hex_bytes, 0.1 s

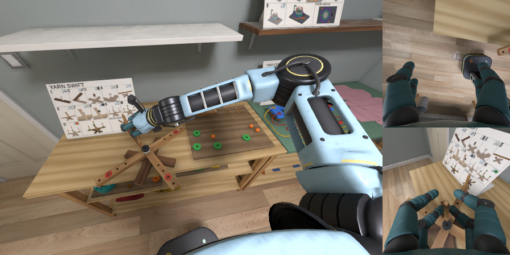R -227 349 339, -80 55 26, 32 1 95, 27, tips 19 -21 131, 19 21 131, -19 12 133, -19 -11 133. L -611 309 105, 0 100 0, 94 0 33, 112, tips 19 66 131, 19 -66 131, -19 -66 131, -19 66 131. Base. Head -19 46. Camera 591, 0 73 69, 100 0 0

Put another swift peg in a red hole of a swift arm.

84870388B87C7E77BCC2E800800800800800800800800800800800800800800800800800800000800800800800800800800800800800800800800800800800800
